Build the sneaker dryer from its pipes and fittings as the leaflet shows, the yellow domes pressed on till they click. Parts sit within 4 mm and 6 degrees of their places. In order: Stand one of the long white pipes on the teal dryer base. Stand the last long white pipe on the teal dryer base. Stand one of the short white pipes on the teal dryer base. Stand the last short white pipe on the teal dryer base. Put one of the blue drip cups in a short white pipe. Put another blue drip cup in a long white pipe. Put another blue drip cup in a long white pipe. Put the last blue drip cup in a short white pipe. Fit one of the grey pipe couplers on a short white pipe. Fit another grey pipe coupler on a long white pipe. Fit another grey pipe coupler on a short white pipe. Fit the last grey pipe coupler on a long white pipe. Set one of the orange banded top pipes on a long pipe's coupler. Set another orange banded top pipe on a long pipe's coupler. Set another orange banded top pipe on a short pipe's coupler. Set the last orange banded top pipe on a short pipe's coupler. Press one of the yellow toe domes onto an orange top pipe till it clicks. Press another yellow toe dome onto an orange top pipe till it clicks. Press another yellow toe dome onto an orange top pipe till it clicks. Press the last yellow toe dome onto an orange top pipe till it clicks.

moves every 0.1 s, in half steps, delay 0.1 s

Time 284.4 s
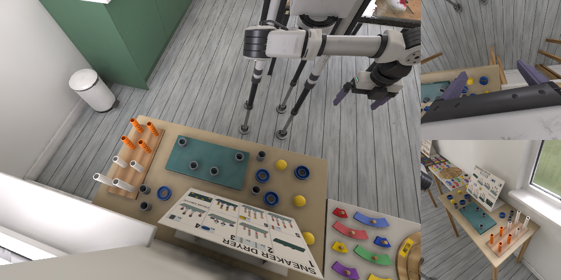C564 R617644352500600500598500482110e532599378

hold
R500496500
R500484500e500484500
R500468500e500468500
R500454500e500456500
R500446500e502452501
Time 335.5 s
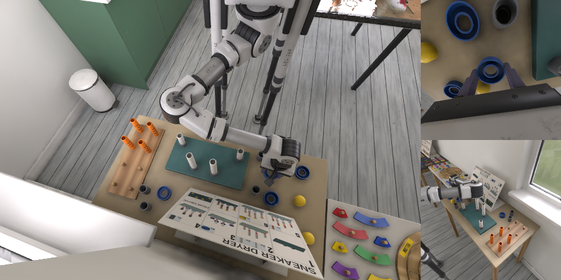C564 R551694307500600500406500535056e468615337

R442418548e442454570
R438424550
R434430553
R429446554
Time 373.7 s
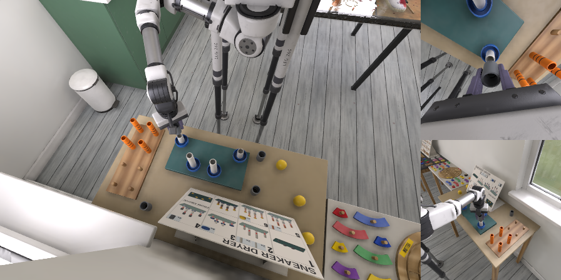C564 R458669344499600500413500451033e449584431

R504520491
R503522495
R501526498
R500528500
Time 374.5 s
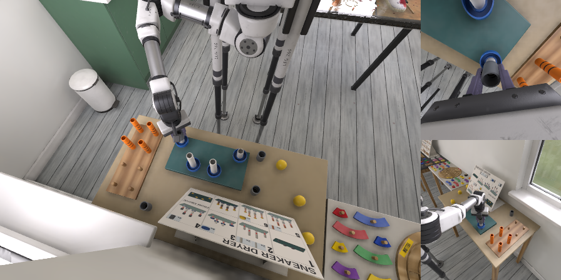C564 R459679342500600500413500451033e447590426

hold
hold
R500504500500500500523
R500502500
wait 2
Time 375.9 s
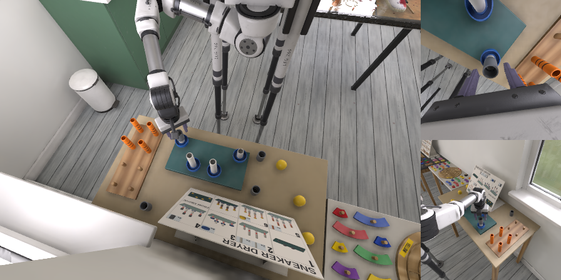C564 R459670341500600500413500451056e448585428

R460466412481512490500
R452506394475514486500
R450532393474516488500
R451546396475516491500
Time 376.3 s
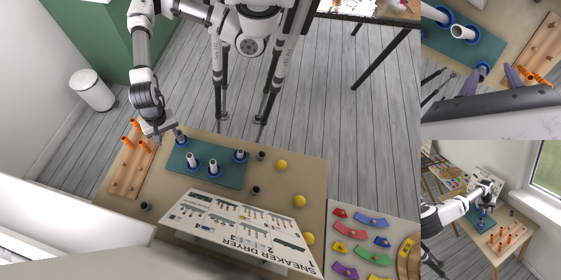C564 R452661326506599488409500458056e446588423

R452548394475516491500
R452548394474516492500
R451548396474516492500
R448548397473514494500
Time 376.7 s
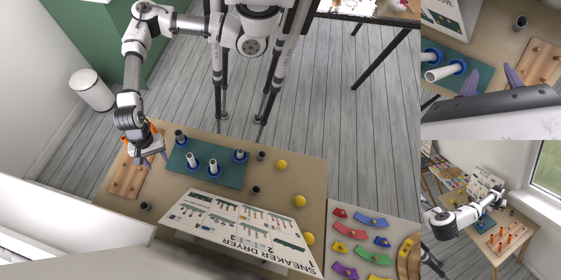C564 R441671302511594469405500469056e441604409

R449548395473514494500
R450546398473516497500
R454544405474516495500
R463534425479512498500
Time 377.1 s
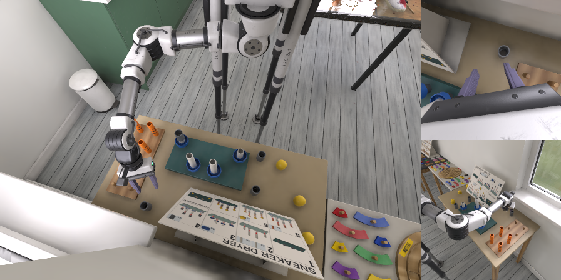C564 R432679284511588454403501478056e441614400

R473524446484508499500
R485512471
R495506489
hold
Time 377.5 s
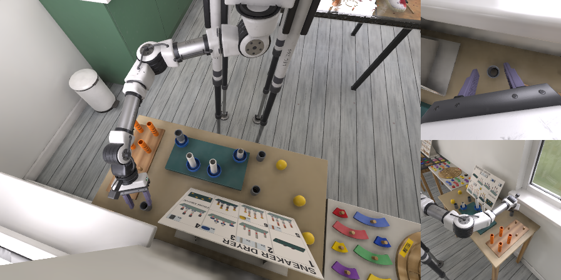C564 R427684273510582444401501484056e442623393

hold
hold
R500524500
R500548500
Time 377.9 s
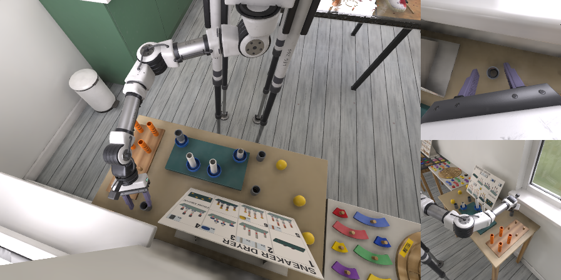C564 R427684272509582443401500484056e442622393

R502562501
R500558500500500500479
R500546500
R500534500
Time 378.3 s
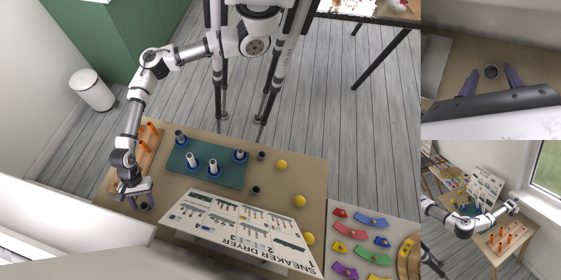C564 R427695272510582444401500484056e443628392

R500518500
hold
hold
R500498500500500500484
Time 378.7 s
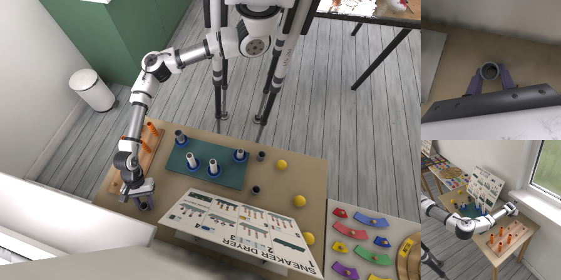C564 R427699272509582444401500483035e443631391

hold
hold
hold
R508478505500496500500
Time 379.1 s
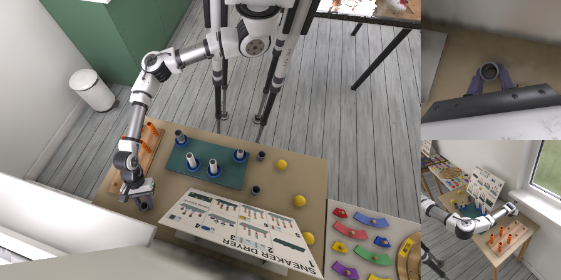C564 R427699272509582444401500483032e443631391

R519454515500492500500
R542434530500480500500
R564430544500470500500
R577428553500464500500
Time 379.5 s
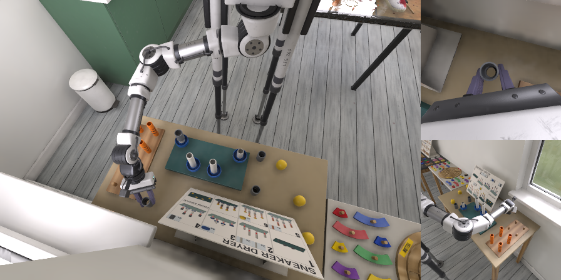C564 R432690277514582445403500474032e442627395

R579428554501462498500
R581428555501462498500
R580428557501462498500
R580428557501462498500
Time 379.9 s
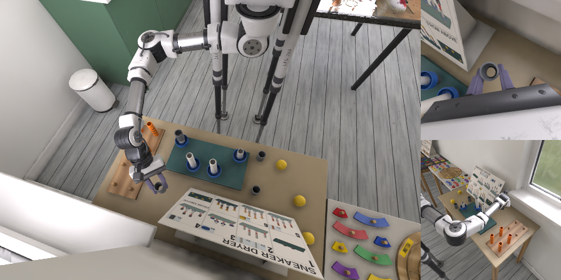C564 R448675288527582450413499451032e441620406

R581428555501460498500
R581430555501460498500
R580430557501460498500
R580440557499462497500
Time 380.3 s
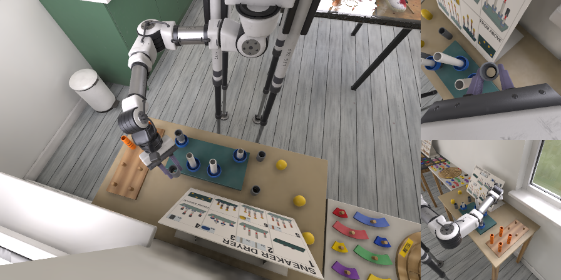C564 R464661299539582459429499430032e441615413

R576454555499464497500
R560472544501470498500
R541484532501478498500
R522494517500488500500
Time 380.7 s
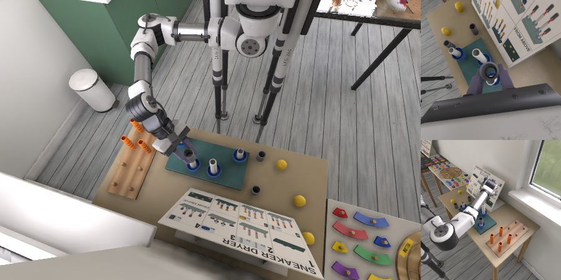C564 R478653310549582470447500415032e442612418

hold
hold
hold
hold
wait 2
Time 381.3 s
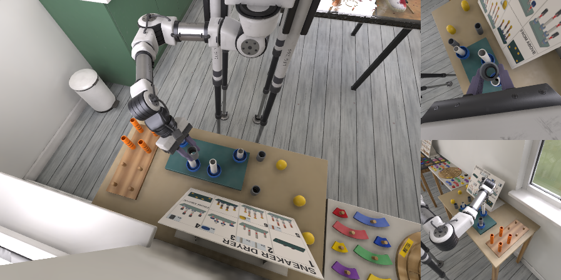C564 R479653311549582471449500414032e442612418

R488508507
R478516512
R474520514
R478520512
R486524507
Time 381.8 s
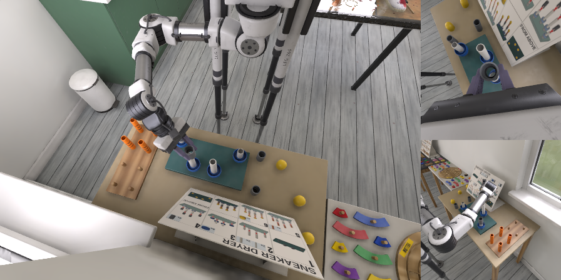C564 R476655313549582471449500414032e442614420

R493528503
R500530500
R500528500
R502528501
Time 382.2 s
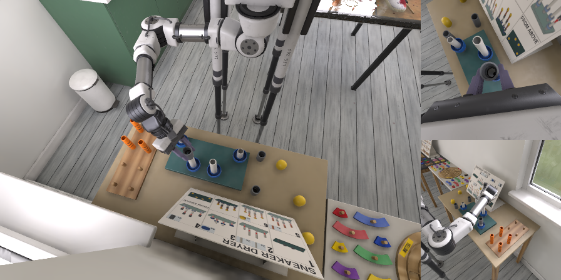C564 R474661314549582471449500414032e443618421

R500526500
R500518500
hold
hold
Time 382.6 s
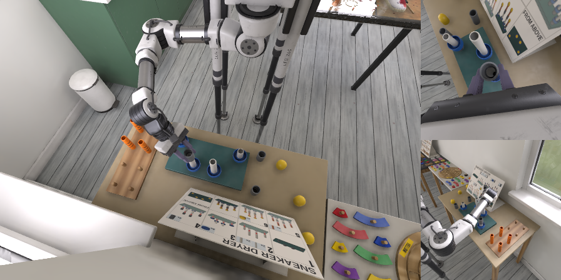C564 R474665314549582471449500414032e443619422

hold
R500504500502500501524
R500502500
hold
R500500500500500500500
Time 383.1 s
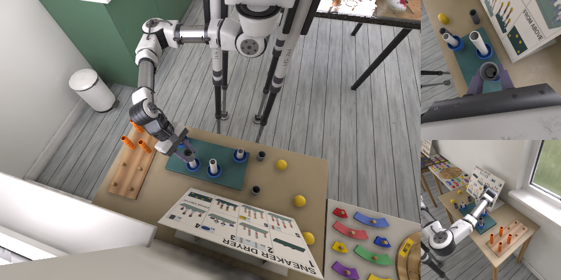C564 R474665314549582471449500414032e443619422

hold
hold
hold
hold
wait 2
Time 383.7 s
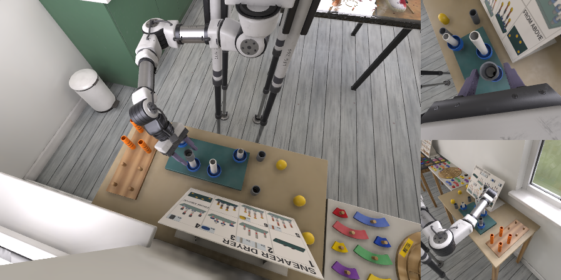C564 R474665314549582471449500414056e443619422

R503476499
R507450497502500501500
R512424493502500504500
R523416491504500505500
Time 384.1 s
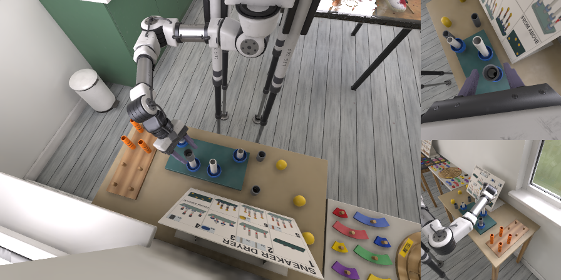C564 R475656313548583471449500414056e442614420

R546440480507500512500
R575476470511500517500
R591508464513498520500
R592524462513500520500
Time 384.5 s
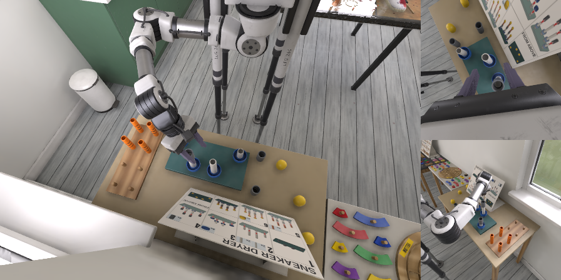C564 R486649309541588476449500414056e441604413

R588538464512500522500
R584548467510500521500
R579558468511500519500
R575564470511500517500
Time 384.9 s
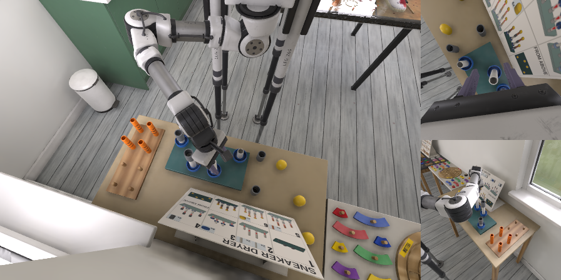C564 R504657302527595484449500414056e443594393

R573566469510500518500
R575566470510500518500
R575566470510500518500
R574566472510500518500
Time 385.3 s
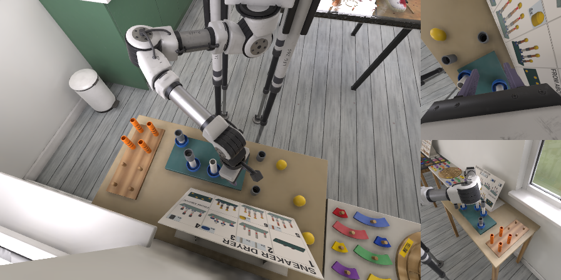C564 R519670296515599492449500414056e449592369

R571564472511500517500
R565558473511500517500
R552546479508500513500
R536532485503500509500
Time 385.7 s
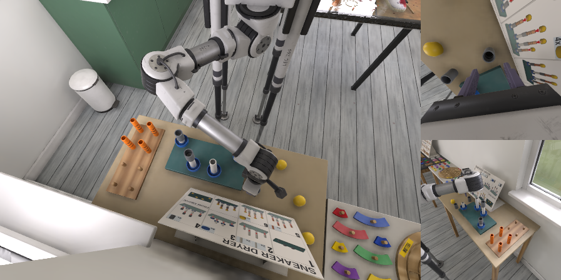C564 R533683290503600499449501414056e462594346

R517516492
hold
R500500500500500500500
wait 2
R497524501
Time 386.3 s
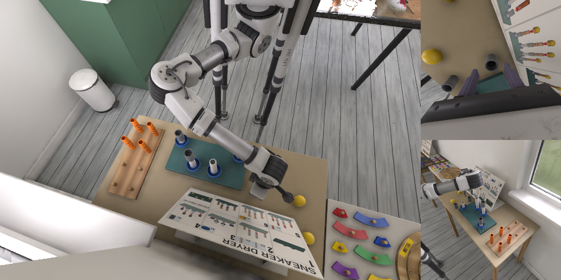C564 R536686289500600500449500414056e467596339

R494548501
R496562502
R500556500500500500479
R500546500
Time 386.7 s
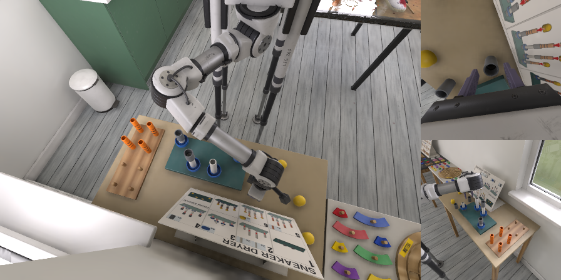C564 R535694289500600500449500414056e467600338

R500534500
R500518500
hold
hold
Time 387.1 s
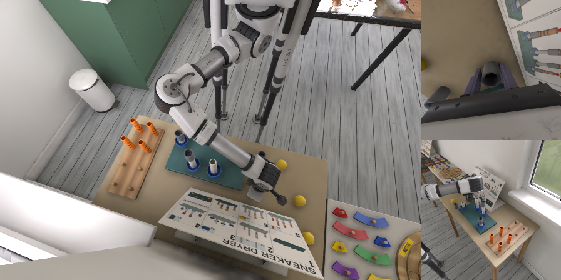C564 R536701289500600500449500414035e468605337

R500500500500500500484
hold
hold
hold
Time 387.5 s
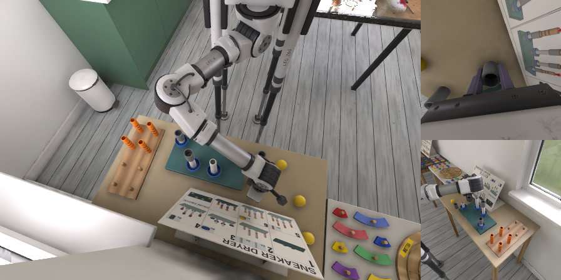C564 R536701289500600500449500414032e468605337

R496478507
R492454516
R483432537
R475426556
R469422568
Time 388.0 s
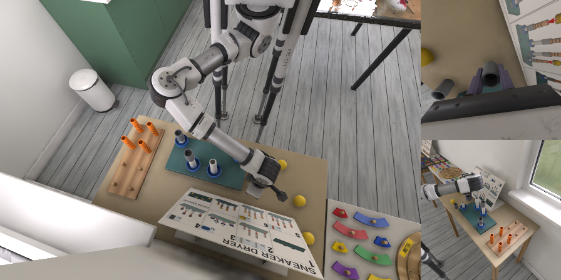C564 R534693293500600500449500414032e465599341

R469422573
R469424573
R468428575
R466440578e459482588
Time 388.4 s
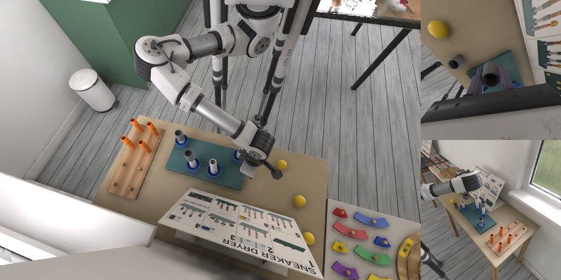C564 R528678307500600499449499414032e458587355

R467456579e454510589
R472476565
R479490546
R488498526
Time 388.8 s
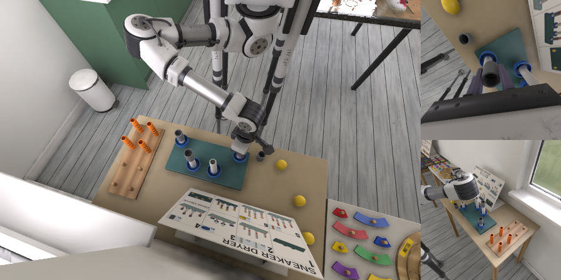C564 R521668322500600499449500414032e450585372

hold
hold
hold
hold
hold
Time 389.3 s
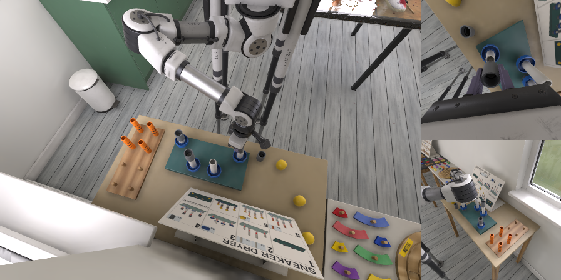C564 R520668325500600500449500414032e449585375

hold
R505506496
R509514494
R509520494
R508520496
R504522498
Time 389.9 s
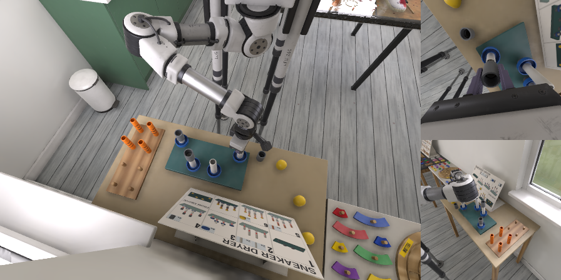C564 R521671324500600500449500414032e449586372

R503526499
R500530500
R500530500
R500528500
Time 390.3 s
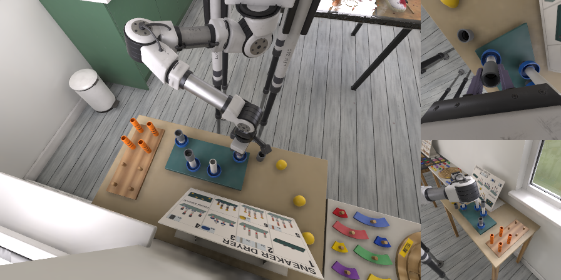C564 R521676324500600500449500414032e449589370

R500526500
R500518500
hold
hold
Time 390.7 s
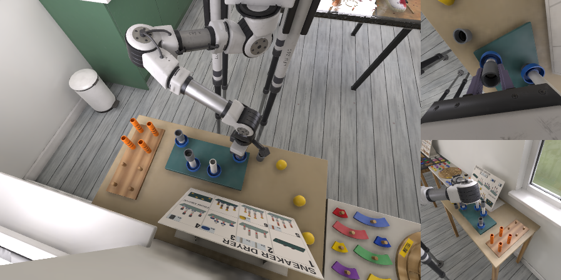C564 R521680324500600500449500414032e449591369

R500502500500500500524
hold
hold
R500500500
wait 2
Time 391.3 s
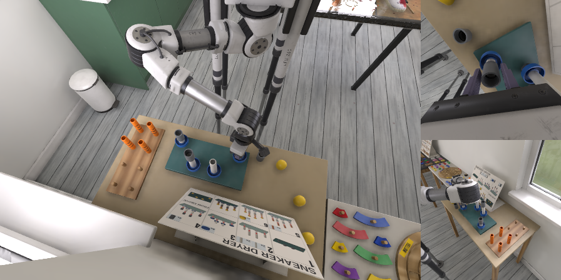C564 R521680324500600500449500414050e449591369

R500500500
hold
hold
R500474500
R502446501
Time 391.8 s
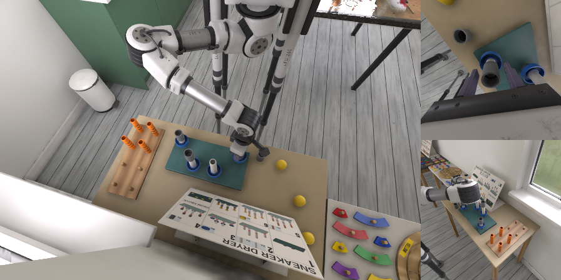C564 R521680324500600500449500414056e449591369

R507418500
R519410500
R548436503
R577480507e525510433
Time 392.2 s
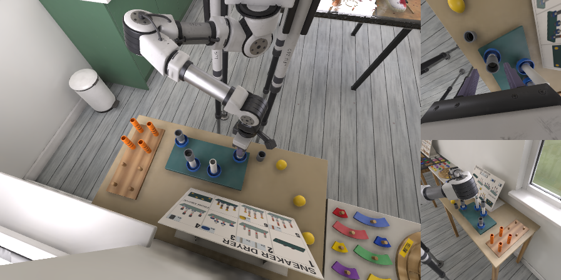C564 R526663324500600499449499414056e451582371

R582536506e524554408
R569574504e525568411
R554594505e530558422
R546590506
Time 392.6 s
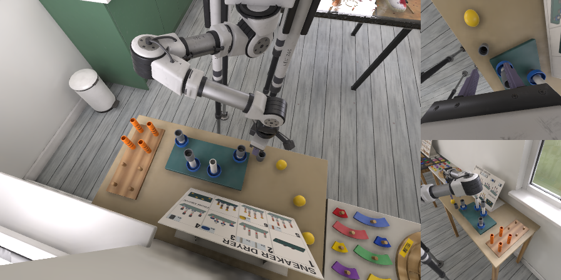C564 R539672325500600500449500414056e455590357

R534572503
R523550501
R512526500
hold
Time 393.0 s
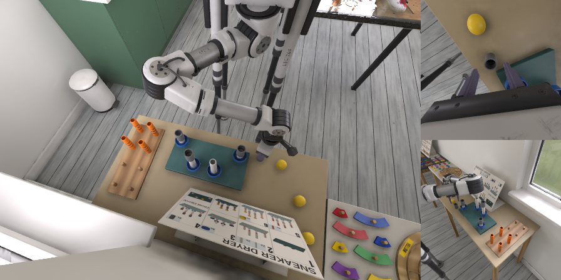C564 R545686326500600500449500414056e461598346

hold
hold
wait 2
R500524500
R497548501
